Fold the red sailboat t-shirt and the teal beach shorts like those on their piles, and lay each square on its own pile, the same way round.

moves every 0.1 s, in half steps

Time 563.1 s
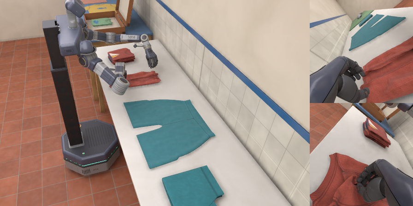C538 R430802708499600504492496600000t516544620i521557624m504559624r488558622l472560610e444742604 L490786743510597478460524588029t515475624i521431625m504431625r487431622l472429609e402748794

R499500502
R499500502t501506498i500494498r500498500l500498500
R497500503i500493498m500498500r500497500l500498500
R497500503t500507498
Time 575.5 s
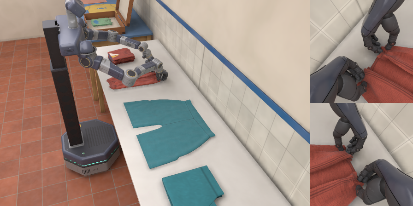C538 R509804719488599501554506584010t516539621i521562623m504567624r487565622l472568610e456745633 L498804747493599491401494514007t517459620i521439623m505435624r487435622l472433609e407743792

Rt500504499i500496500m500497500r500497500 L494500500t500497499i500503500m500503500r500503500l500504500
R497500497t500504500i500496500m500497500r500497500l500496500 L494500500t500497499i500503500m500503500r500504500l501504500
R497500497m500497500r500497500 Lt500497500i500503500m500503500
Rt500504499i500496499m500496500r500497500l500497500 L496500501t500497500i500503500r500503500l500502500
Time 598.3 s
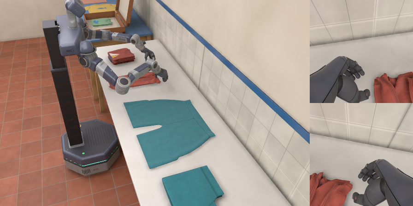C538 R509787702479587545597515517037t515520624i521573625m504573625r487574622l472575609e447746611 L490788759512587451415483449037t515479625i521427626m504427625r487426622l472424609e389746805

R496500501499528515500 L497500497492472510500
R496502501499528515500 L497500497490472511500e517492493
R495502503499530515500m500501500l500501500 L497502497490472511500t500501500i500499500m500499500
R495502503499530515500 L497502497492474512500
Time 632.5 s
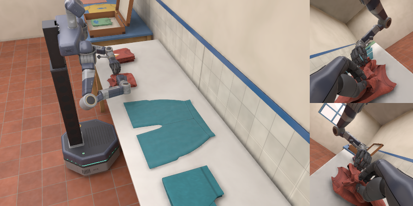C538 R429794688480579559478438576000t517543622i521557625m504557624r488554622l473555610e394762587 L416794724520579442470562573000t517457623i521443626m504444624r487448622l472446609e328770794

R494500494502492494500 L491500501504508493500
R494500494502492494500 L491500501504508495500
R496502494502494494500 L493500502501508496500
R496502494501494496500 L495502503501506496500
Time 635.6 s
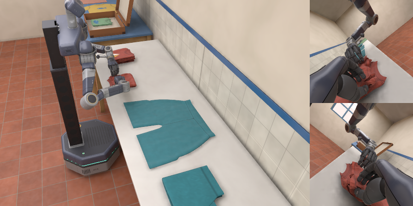C538 R426797686483585550469447579017t515531624i521563625m504563625r488563622l473564610e397758585 L413797724518585450475553581017t515469624i521437625m504437625r487437622l472435609e328767797

R501496490498502499500t500496500i500503500m500504500r500504500l500505500 L497496510502500501500t500503500i500496500m500496500r500496500l500496500
R503496484496502499500t500496500i500504500m500504500r500504500l500505500 L494496513504500501500t500504500i500496500m500496500r500496500l500496500
R504494482494500498500m500504500r500504500 L491494516506500502500t500504500i500496500m500497500r500496500l500496500
R504492482492500498500t500496500i500504500m500504500r500504500l500504500 L490492518507498504500t500504500i500496500m500496500r500496500l500496500
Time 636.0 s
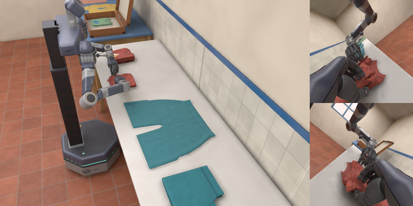C538 R427796683484587547469450581026t515526624i521567625m504568625r488568622l473570610e396756584 L412796728517587453474550583026t515474624i521432625m504433625r487432622l472430609e327765798

R505490485492502498500t500496500i500504500m500503500r500503500l500503500 L493492515507498504500t500504500i500497500m500496500r500497500l500497500
R504490489492502498500t500496500i500504500m500503500r500503500l500504500 L494490511508498502500t500504500i500497500m500496500r500497500l500496500e505480518
R501490490490502497500 L496488507510498503500e508478521
R500488494489502496500t501497500i500503500m500503500r500503500l500503500 L496488505511500504500t500503500i500497500m500498500r500497500l500497500
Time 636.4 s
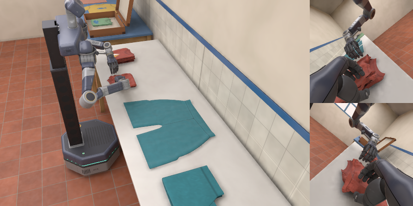C538 R428794680486590541469457585034t514522624i521571625m504571625r488572622l473574610e396753581 L411794730514590459472543586034t515478624i521429625m504428625r487428622l472426609e328761802

R499486496489500496500 L496488505511500504500
R499486496489500496500t500497500i500502500m500503500r500503500l500502500 L497486503511498504500t500503500i500497500m500498500r500497500l500498500
R499486496489502496500e516472490 L497484501511498504500m500498500
R499484497490500497500t500498500i500502500m500502500r500502500l500502500e518474491 L497484501510500503500t500502500i500498500m500497500r500498500l500498500
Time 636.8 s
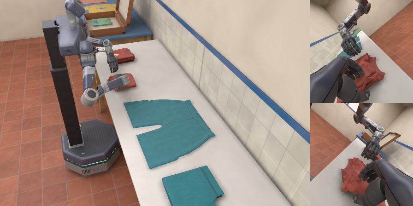C538 R429791679489594533469465588040t515519624i521574625m504574625r488575622l472576610e400747579 L410791731512594467470535589039t515481624i521426625m504426625r487425622l472424609e331757806

R499486497490500497500e517478493 L497486501510500503500
R498486499490502497500t500498500i500502500m500502500r500502500l500502500e515480494 L498488499510498503500t500502500i500498500r500498500l500498500
R498488499492502498500m500501500e512482496 L498488499508498502500i500499500
R498490499494500498500 L498488499506500502500
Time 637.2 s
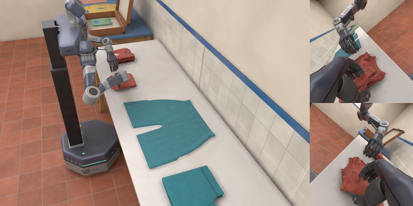C538 R429789679491596527469471591043t515518624i521576625m504576625r487577622l472578610e403743578 L410789732510596473469528591043t515482624i521424625m504424625r487423622l472422609e334754810

R498494499
hold
R498498499
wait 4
L499500502
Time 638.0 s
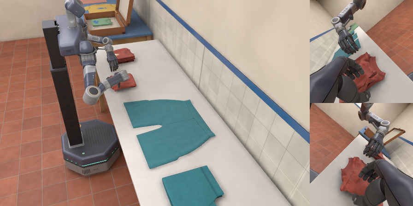C538 R429788678491596526469472591043t515517624i521576625m504576625r487577622l472578610e404742578 L410788732510596474469528591043t515482624i521424625m504424625r487423622l472422609e335753810

hold
hold
hold
R494500506498500499500 L499500491502500501500r500501500
R490502511494500498500t500499500i500501500m500501500l500501500 L499502483504500501500t500499500l500501500
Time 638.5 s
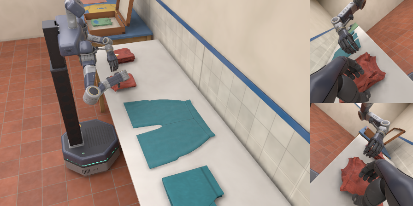C538 R429788679491596526469473591043t515517624i521576625m504576625r487577622l472578610e405742578 L410788731509596474469527591043t515483624i521424625m504424625r487423622l472422609e336753810

R489504513494500498500 L501504479504500501500t501495500i500502500m500501500
R489506515494500498500m500501500r500501500l500502499 L503504478504500501500t500498500r500502500l500502500
R486508517493500496500m500501500 L501504477506500502500t500495500i500503500
R486510517493500496500t500499500i500501500m500501500r500502500 L501506479506500502500t500500501i500501500m500502500
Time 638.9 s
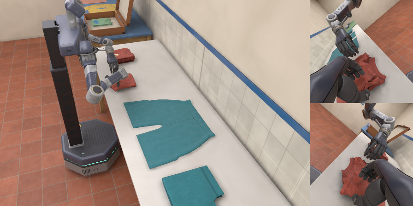C538 R426790682493598521468478592045t515517624i521577625m504577625r487578622l472580609e410741579 L411790727508597478468523592038t515479624i521426625m504425625r487425622l472423609e343753812

R489510513492500498500l500501500 L500510481506500502500t500496500i500502500m500501500
R492510512492500498500t500498500i500502500m500501500 L502510482506500502500t500501500i500501500m500502500r500501500l500501500
R493512508492500498500 L500512487506500502500
R494514504494500498500e519492506 L500514494
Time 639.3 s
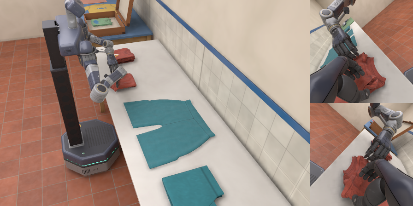C538 R425792685495599515468484593048t515515624i521579625m504578625r487579622l472581609e415739581 L412792723506598482468519593036t515478624i521428625m504427625r487426622l472424609e349754812

R497516501 L499516497503500499500
R498520499 L496518499
R498522499 L498522499
R498520499 L498522499
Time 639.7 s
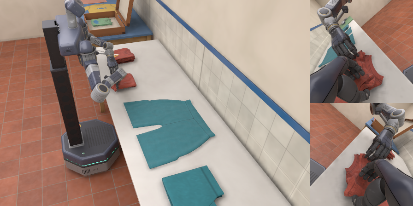C538 R425796685495599514468485594049t515515624i521579625m504578625r487579622l472581609e416740582 L411796723506598483468518593036t515479624i521428625m504428625r487426622l472424609e348755811

R498520499 L498522499
R498520499 L500520500
R498516499 L498518499
R500514500 L498516499
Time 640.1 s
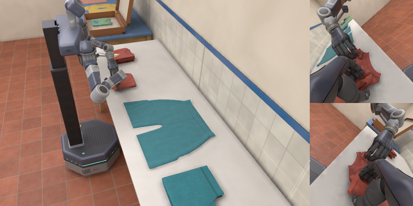C538 R425801685495599514468485593049t515515624i521579625m504578625r487579622l472581609e415742582 L412801723506598483468518593036t515479624i521428625m504428625r487426622l472424609e347757810

R500514500 L497514501
R498512499 L497512501
R498506499 L498508499
Lm500500501
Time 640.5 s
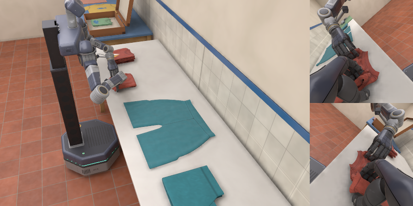C538 R425803685495599514468485594049t514515624i521579625m504578625r487579622l472581609e415744583 L411803723507598483468518593036t515479624i521428625m504427625r487426622l472424609e347757810

Ri500499501 Lr500501500
Rt501500501
Rm501501500
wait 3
R498504499500500500500 Lt501499500
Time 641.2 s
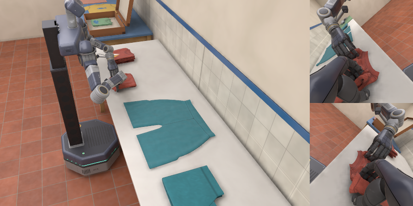C538 R425803685495599514468486594049t515515625i521579626m505579625r487579622l472581609e415743583 L412803723507598483468518593037t515479624i521428625m504427625r487427622l472424609e347757810

hold
Ri501499500
Rt501500500m499500501
L498506499499500502500
R499504497506500502500i500499499 L499506502494500500500
